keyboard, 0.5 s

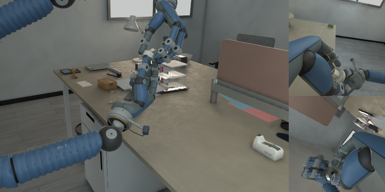R 20 239 928, 16 -91 38, 38 41 83, 29, tips 26 48 198, 42 103 201, 12 102 199, -18 64 106. L 32 199 939, -52 78 -35, -71 -16 69, 56, tips 27 -34 198, 42 -116 199, 11 -116 199, -19 -65 106. Camera 625, 1 37 93, 100 -2 0

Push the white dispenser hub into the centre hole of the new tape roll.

R> x15 L> a1 f2 s1 x3 thumb 0 -3 0 index 0 2 0 middle 0 3 0 ring 0 0 -1
